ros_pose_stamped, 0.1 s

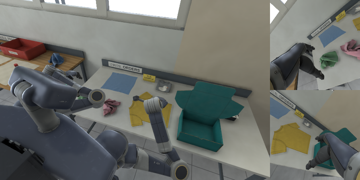R 449 -298 284, 17 -2 -99, 98 -9 17, 96, tips 15 -12 123, 21 106 124, 4 106 125, -13 107 122, -28 104 102. L 449 303 282, 17 2 -99, -98 -9 -17, 96, tips 15 12 123, 21 -106 124, 4 -106 125, -13 -107 122, -28 -104 102. Base. Camera -118 -370 923, 70 27 -66, 38 -92 4
right_pose: {position: {x: 0.4492, y: -0.2980, z: 0.2837}, orientation: {x: 0.736, y: 0.672, z: 0.058, w: 0.064}}
right_gripper: {position: 0.0960}
right_thumb: {thumb_x: 0.0149, thumb_y: -0.0120, thumb_z: 0.1231}
right_index: {index_x: 0.0211, index_y: 0.1056, index_z: 0.1242}
right_middle: {middle_x: 0.0039, middle_y: 0.1063, middle_z: 0.1253}
right_ring: {ring_x: -0.0125, ring_y: 0.1067, ring_z: 0.1216}
right_little: {little_x: -0.0281, little_y: 0.1043, little_z: 0.1022}
left_pose: {position: {x: 0.4493, y: 0.3030, z: 0.2823}, orientation: {x: -0.735, y: 0.673, z: -0.056, w: 0.065}}
left_gripper: {position: 0.0960}
left_thumb: {thumb_x: 0.0150, thumb_y: 0.0120, thumb_z: 0.1231}
left_index: {index_x: 0.0211, index_y: -0.1057, index_z: 0.1242}
left_middle: {middle_x: 0.0040, middle_y: -0.1062, middle_z: 0.1253}
left_ring: {ring_x: -0.0126, ring_y: -0.1069, ring_z: 0.1215}
left_little: {little_x: -0.0282, little_y: -0.1044, little_z: 0.1022}
base: {forward: 0.0000, left: 0.0000, turn_left: 0.000}

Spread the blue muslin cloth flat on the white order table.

right_pose: {position: {x: 0.4488, y: -0.2975, z: 0.2840}, orientation: {x: 0.736, y: 0.672, z: 0.059, w: 0.064}}
left_pose: {position: {x: 0.4488, y: 0.3035, z: 0.2823}, orientation: {x: -0.735, y: 0.673, z: -0.056, w: 0.066}}
base: {forward: 0.0134, left: 0.0445, turn_left: 0.029}
